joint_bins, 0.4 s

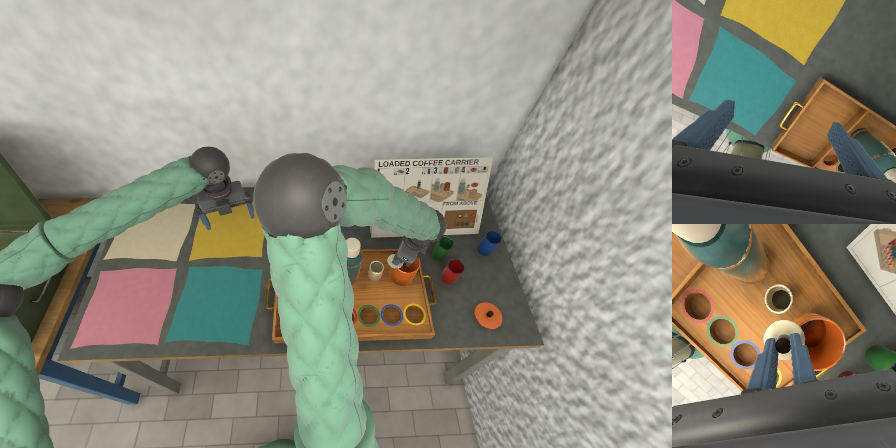R joints 148 0 128 123 -127 -49 -131, 523 -588 1009, 15 14 -98, 70 -72 0, 16. L joints 105 13 -85 90 104 -98 78, 737 -146 1127, 0 0 -100, 0 -100 0, 110. Torso joints 573. Base. Camera 120 -213 1902, 53 -22 -82, -34 -94 3

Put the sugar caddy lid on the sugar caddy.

120 124 140 127 138 132 125 0 128 128 128 128 128 128 128 255 129 128 128 128
